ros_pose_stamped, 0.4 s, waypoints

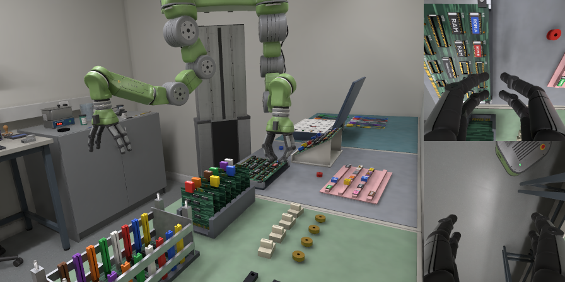R 227 -519 141, 0 0 -100, 57 82 0, 126, tips 18 -74 147, 18 74 147, -18 74 147, -18 -74 147. L 406 73 80, 10 -11 -99, 73 68 -1, 19, tips 18 18 147, 18 -17 147, -18 -17 147, -18 17 147. Base. Camera 1348 -353 425, -95 19 -26, 21 98 -6
right_pose: {position: {x: 0.2271, y: -0.5189, z: 0.1407}, orientation: {x: -0.299, y: -0.954, z: -0.001, w: 0.001}}
right_gripper: {position: 0.1261}
right_thumb: {thumb_x: 0.0184, thumb_y: -0.0738, thumb_z: 0.1467}
right_index: {index_x: 0.0184, index_y: 0.0737, index_z: 0.1467}
right_middle: {middle_x: -0.0184, middle_y: 0.0737, middle_z: 0.1467}
right_ring: {ring_x: -0.0184, ring_y: -0.0737, ring_z: 0.1467}
left_pose: {position: {x: 0.4056, y: 0.0730, z: 0.0799}, orientation: {x: 0.398, y: 0.914, z: -0.033, w: 0.068}}
left_gripper: {position: 0.0186}
left_thumb: {thumb_x: 0.0185, thumb_y: 0.0176, thumb_z: 0.1470}
left_index: {index_x: 0.0184, index_y: -0.0170, index_z: 0.1468}
left_middle: {middle_x: -0.0184, middle_y: -0.0167, middle_z: 0.1465}
left_ring: {ring_x: -0.0184, ring_y: 0.0166, ring_z: 0.1467}
base: {forward: 0.0000, left: 0.0000, turn_left: 0.000}

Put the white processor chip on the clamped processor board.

right_pose: {position: {x: 0.2281, y: -0.5191, z: 0.1402}, orientation: {x: -0.299, y: -0.954, z: 0.000, w: 0.002}}
right_middle: {middle_x: -0.0184, middle_y: 0.0736, middle_z: 0.1467}
left_pose: {position: {x: 0.4681, y: 0.2056, z: 0.0802}, orientation: {x: 0.412, y: 0.907, z: -0.037, w: 0.078}}
left_gripper: {position: 0.0199}
left_thumb: {thumb_x: 0.0185, thumb_y: 0.0178, thumb_z: 0.1471}
left_index: {index_x: 0.0184, index_y: -0.0181, index_z: 0.1469}
left_middle: {middle_x: -0.0184, middle_y: -0.0180, middle_z: 0.1466}
left_ring: {ring_x: -0.0184, ring_y: 0.0182, ring_z: 0.1467}
